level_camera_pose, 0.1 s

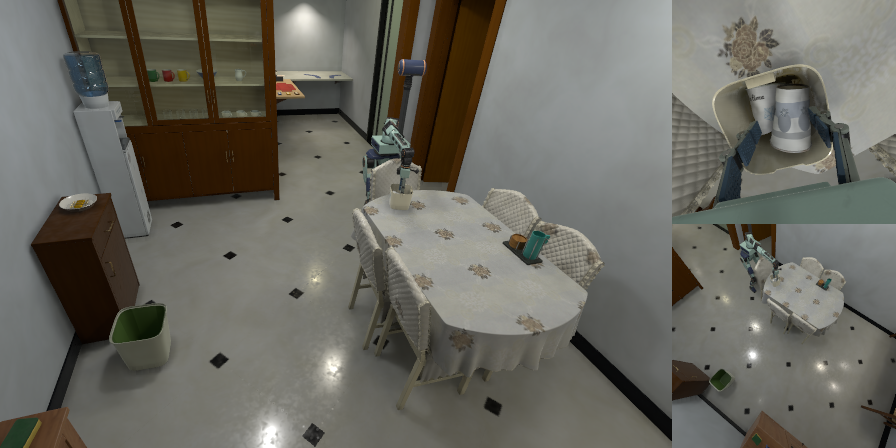R 520 1138 2184, 1 100 0, -8 0 -100, 83. Base. Camera 2031, 3 55 83, 100 -6 0
R630785796501600500492500400083 B500500500

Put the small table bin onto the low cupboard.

hold
